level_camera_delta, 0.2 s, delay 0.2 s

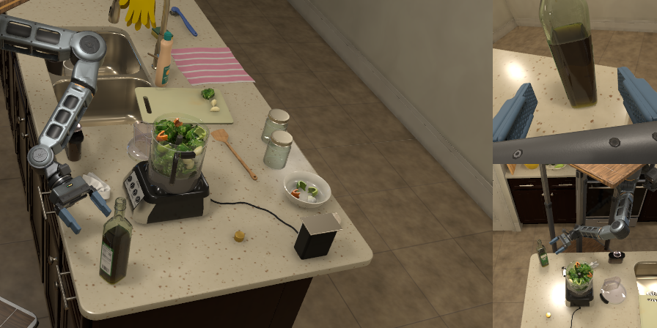R -174 1211 1196, 74 31 -59, -63 0 -78, 94. Camera 1355, 13 61 78, 98 -21 0

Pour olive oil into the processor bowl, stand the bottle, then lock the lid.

R527516480500499500500
